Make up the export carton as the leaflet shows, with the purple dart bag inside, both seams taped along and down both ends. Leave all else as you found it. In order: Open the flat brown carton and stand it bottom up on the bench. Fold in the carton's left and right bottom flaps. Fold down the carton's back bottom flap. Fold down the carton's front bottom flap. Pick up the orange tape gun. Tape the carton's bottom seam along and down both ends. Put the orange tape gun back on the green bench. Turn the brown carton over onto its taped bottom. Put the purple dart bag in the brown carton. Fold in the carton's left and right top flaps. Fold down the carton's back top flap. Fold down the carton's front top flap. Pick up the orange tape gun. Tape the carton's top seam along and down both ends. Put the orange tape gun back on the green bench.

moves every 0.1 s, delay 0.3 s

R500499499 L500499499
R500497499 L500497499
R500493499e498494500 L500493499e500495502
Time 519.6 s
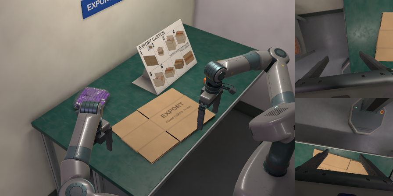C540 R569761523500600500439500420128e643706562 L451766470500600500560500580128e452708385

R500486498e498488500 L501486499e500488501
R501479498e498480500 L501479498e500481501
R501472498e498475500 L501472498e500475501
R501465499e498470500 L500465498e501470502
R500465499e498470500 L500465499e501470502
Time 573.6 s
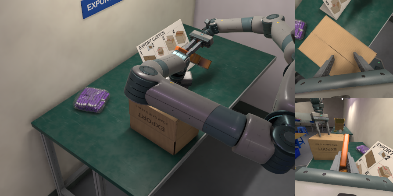C540 R546738622432525431430507572022e654693616 L530745540498596526600500509080e499653448

R442456469484499518500
R443453473483499519500e442521484
R444451477481499520500
R446451479481499520500
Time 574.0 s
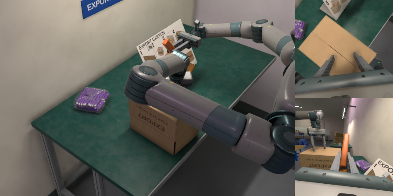C540 R528726613431501427427506569022e641699614 L530745540498596526600500509080e499653448

R448457477482499520500
R450469469484500517500
R452483460487500514500
R453494452490500510500
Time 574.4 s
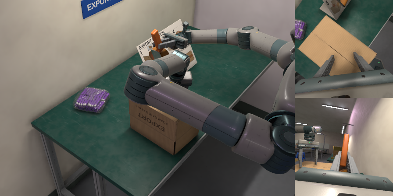C540 R510711605435473429425503566022e623706609 L530745540498596526600500509080e499653448

R454501447492500508500
R454505444493500507500
R456506445494500506500
R467504459496500505500
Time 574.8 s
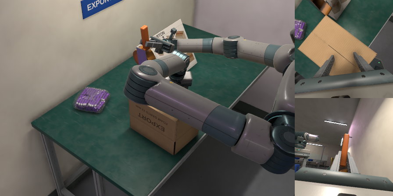C540 R495704595442452434425501566022e606713599 L530745540498596526600500509080e499653449

R481502475
R493499489 L500505499
Re494496496 L500505499
hold
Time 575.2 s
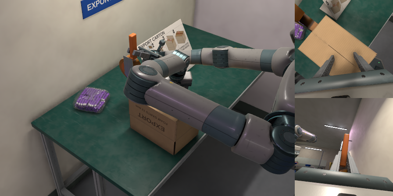C540 R481706580446444437424500565022e592719588 L530745540498596526600500509080e499653449

hold
hold
hold
R509501491
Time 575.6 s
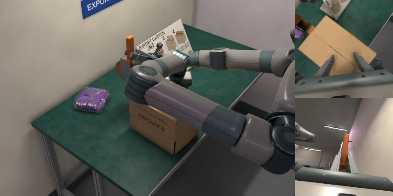C540 R479707577446443438424500565022e590719586 L530745540498596526600500509080e499653449

R517503484
R520502482
R518499484
R512495489
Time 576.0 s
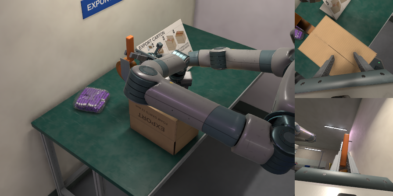C540 R479707577446443438424500565022e590719586 L530745540498596526600500509080e499653449

R507493492
R503486494
R502478496
R501471497
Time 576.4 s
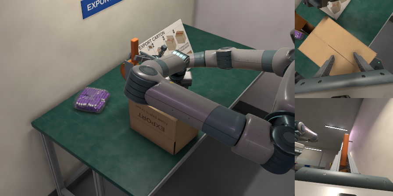C540 R484708573447443437425498566022e599722591 L530745540498597526600500509080e499653449

R501468497
R500468497
R501469497e505487509
R502474496499499499500e504488507
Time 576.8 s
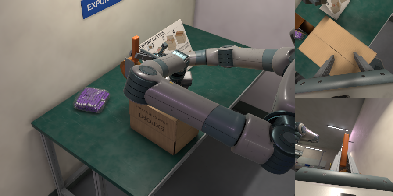C540 R485703572447443437425496566022e601720594 L530745540498597526600500509080e499653449

R506479493500499501500e504491506
R509485490502499503500
R513489488503500505500
R516492485505500507500
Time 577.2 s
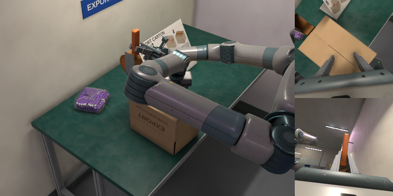C540 R485694572447443437425496566022e603716597 L530745540498597526600500509080e499653449

R519494483507500508500
R521497481508500508500
R523499480508499508500
R523500479507499508500
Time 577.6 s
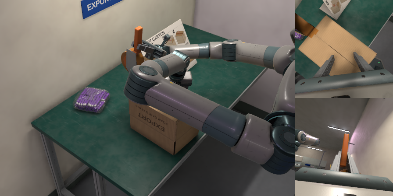C540 R489691569450443435425491566022e606715598 L530745540498596526600500509080e499653449

R523502478506499507500
R524503478506499506500e513502505
R524504478505500506500e514502506
R524504479506500506500e514501506
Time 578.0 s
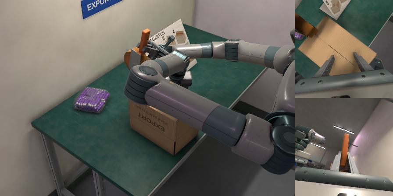C540 R495690564456445430427477564022e609716600 L530745540498596526600500509080e499653449

R522505481506500506500
R516504486
hold
R503502495501500501500
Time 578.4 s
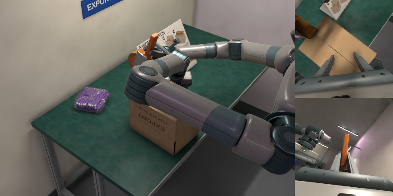C540 R502690557460446426429467562022e614716602 L530745540498596526600500509080e499653449

R501501498
hold
hold
R504501495 L491496494503514499500
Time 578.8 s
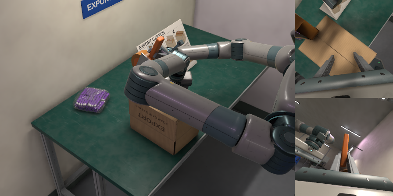C540 R506691554462447424430462561022e616717603 L530745540498596526600500509080e499653449

R509501491 L482489489506526498500e484510465
R513501487 L473487488511535497500
R514501485 L469488489516538495500
R516501484 L469492490518539494500
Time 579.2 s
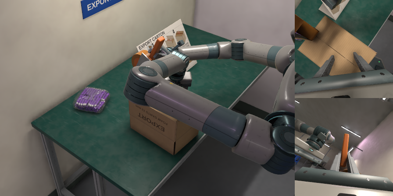C540 R507691553463447424431461561022e617717603 L530745539500596527600499503079e498653448

R517501485 L469495491519538493500
R517501486 L470498492518535494500
R517502486 L474503493517531494500
R517502486e512501503 L482509494512522496500
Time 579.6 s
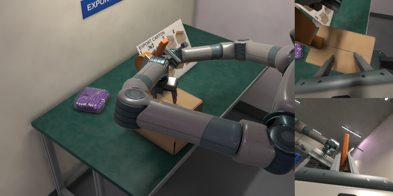C540 R511691549463448424431461561022e621718604 L520742537518591538593497464080e491661432

R518502484 L490514496508513498500
R524504479502499502500 L496512498
R532507473504499504500 L499508499
R537509469506499507500
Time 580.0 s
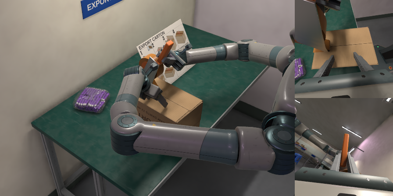C540 R516691545463447424431461561022e625719605 L512743535536583543578499437080e488677421

R539510466507500508500e522505503
R539511465507500508500e522504503
R540512465507500508500e522503503
R540512465507499507500
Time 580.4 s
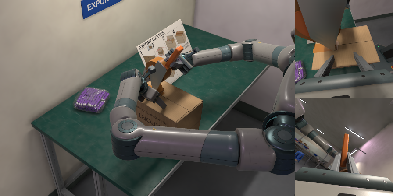C540 R525692537466449421433454558022e631720606 L512744535538581544576500435080e488681420

R540512465506499506500e523509499
R540512465506499506500e525517495
R540512465505499506500e527524491
R540512466505500505500e528528488
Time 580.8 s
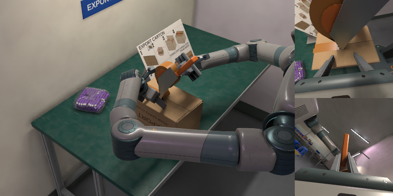C540 R537695526471453416439442554022e637720607 L512744535538581545576500435080e488682420

R540512466505500505500e528530486
R540512466504500504500e528528486
R540511465504500504500e527526485
R540511465503499503500e527523486
